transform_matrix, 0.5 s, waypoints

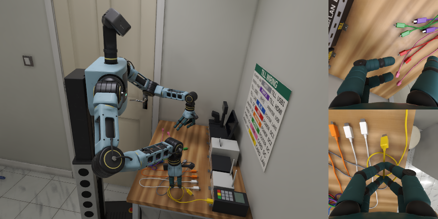R 380 -288 68, 14 -2 -99, -18 -98 -1, 0, tips 19 -2 130, 19 8 131, -19 5 132, -19 -4 132. L 522 186 118, 0 0 -100, -93 -37 0, 63, tips 18 92 115, 19 13 111, -19 13 111, -19 92 115. Base. Camera 216 -1018 798, 10 91 -41, 99 -8 6
right matrix: 0.974 -0.179 0.143 0.380 -0.178 -0.984 -0.020 -0.288 0.144 -0.006 -0.990 0.068; gripper: 0.000; thumb: 0.019 -0.002 0.130; index: 0.019 0.008 0.131; middle: -0.019 0.005 0.132; ring: -0.019 -0.004 0.132
left matrix: 0.374 -0.928 0.003 0.522 -0.928 -0.374 0.004 0.186 -0.002 -0.005 -1.000 0.118; gripper: 0.063; thumb: 0.018 0.092 0.115; index: 0.019 0.013 0.111; middle: -0.019 0.013 0.111; ring: -0.019 0.092 0.115
base: 0.000 0.000 0.000

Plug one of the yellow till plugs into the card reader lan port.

right matrix: 0.982 -0.188 0.007 0.386 -0.188 -0.982 -0.003 -0.288 0.007 0.001 -1.000 0.022; thumb: 0.019 0.026 0.110; index: 0.019 -0.034 0.097; middle: -0.019 -0.034 0.096; ring: -0.019 0.037 0.096
left matrix: 0.374 -0.928 0.003 0.523 -0.928 -0.374 0.003 0.187 -0.002 -0.004 -1.000 0.118; thumb: 0.018 0.093 0.115; middle: -0.019 0.014 0.111
